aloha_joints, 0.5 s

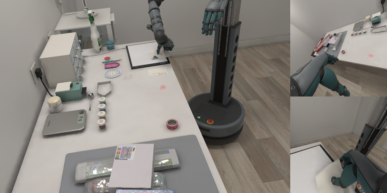R joints 52 34 -91 73 83 -106 -118, 280 -263 766, -14 -47 -87, -98 17 6, 31, tips 15 14 124, 15 76 125, 6 44 73, -10 41 64, -22 39 59. L joints 86 51 -76 116 60 -85 63, 478 150 1049, 0 0 -100, -100 0 0, 96, tips 15 12 123, 21 -106 124, 4 -106 125, -13 -107 122, -28 -104 102. Torso joints 761. Camera 1471 609 1459, -61 -54 -58, -61 78 -9
[1.507, 0.888, -1.322, 2.020, 1.040, -1.476, 1.102, 1.00, 0.015, 0.012, 0.123, 0.021, -0.106, 0.124, 0.004, -0.106, 0.125, -0.013, -0.107, 0.122, -0.028, -0.104, 0.102, 0.907, 0.596, -1.587, 1.274, 1.446, -1.846, -2.051, 0.32, 0.015, 0.014, 0.124, 0.015, 0.076, 0.125, 0.006, 0.044, 0.073, -0.010, 0.041, 0.064, -0.022, 0.039, 0.059, 0.761]

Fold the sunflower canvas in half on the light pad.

[1.507, 0.888, -1.322, 2.019, 1.041, -1.476, 1.102, 1.00, 0.015, 0.012, 0.123, 0.021, -0.106, 0.124, 0.004, -0.106, 0.125, -0.013, -0.107, 0.122, -0.028, -0.104, 0.102, 0.889, 0.676, -1.526, 1.313, 1.519, -1.808, -2.136, 0.58, 0.014, -0.003, 0.123, 0.015, 0.090, 0.125, 0.006, 0.044, 0.074, -0.010, 0.041, 0.065, -0.022, 0.040, 0.059, 0.761]
